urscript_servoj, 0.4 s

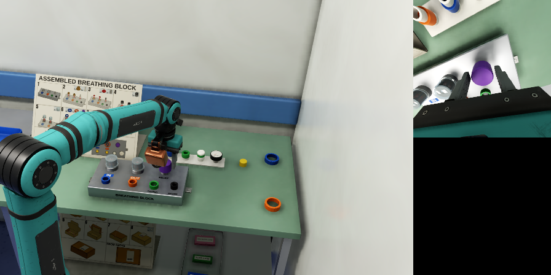R joints 40 -3 110 0 72 166, 489 -354 887, 0 0 -100, -43 -90 0, 54. Base. Camera -713 -251 1845, 80 -17 -57, -16 -98 5
servoj([0.6918, -0.0480, 1.9277, 0.0025, 1.2588, 2.8908])
rq_move(130)
set_base([0.000, 0.000, 0.0000])

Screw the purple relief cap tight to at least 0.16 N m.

servoj([0.6921, -0.0475, 1.9257, 0.0025, 1.2630, 2.7771])
rq_move(128)
